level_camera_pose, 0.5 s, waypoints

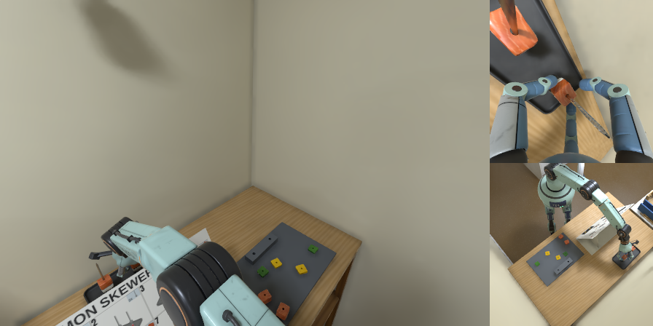R -390 657 538, -29 86 43, 23 -38 90, 43, tips 0 -33 146, 20 11 144, -28 16 147. Base. Camera 738, 0 47 88, 100 0 0
R402664385471586543523462590043t500500500i500500500m500500500 B500500500

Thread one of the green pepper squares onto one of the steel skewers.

R402654385471586543523462590049i508505502m499500500
